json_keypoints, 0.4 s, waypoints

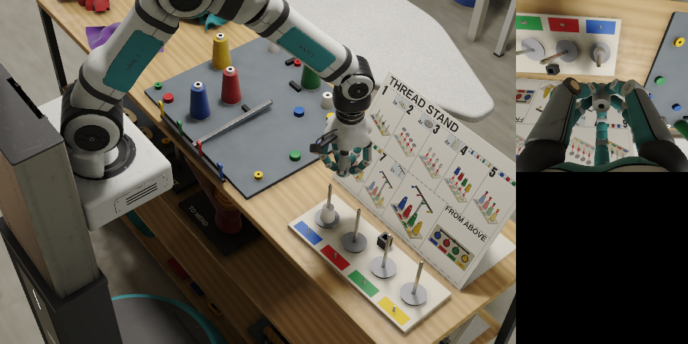R 510 -256 1006, 0 0 -100, 75 66 0, 23, tips 0 -20 147, 18 -6 147, 11 16 147, -11 15 146, -20 -7 147. Base. Camera -342 -1071 2259, 41 54 -74, 80 -61 0
{"arm": {"points": [510.5, -256.4, 1125.7, 494.0, -270.2, 1005.6, 526.7, -241.8, 1005.7], "thumb": [0.0, -20.4, 146.6], "index": [18.3, -5.6, 146.6], "middle": [11.4, 15.8, 147.0], "ring": [-11.5, 15.2, 146.4], "little": [-19.9, -6.7, 147.0]}, "base": [0.0, 0.0, 0.000]}

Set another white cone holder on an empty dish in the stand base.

{"arm": {"points": [470.9, -356.2, 1133.6, 459.5, -364.6, 1013.6, 482.0, -346.8, 1013.6], "thumb": [0.0, -9.0, 140.7], "index": [2.3, -2.6, 138.6], "middle": [0.4, 1.6, 137.2], "ring": [-2.5, 3.7, 138.3], "little": [-3.9, 0.3, 138.0]}, "base": [0.0, -0.1, 0.000]}
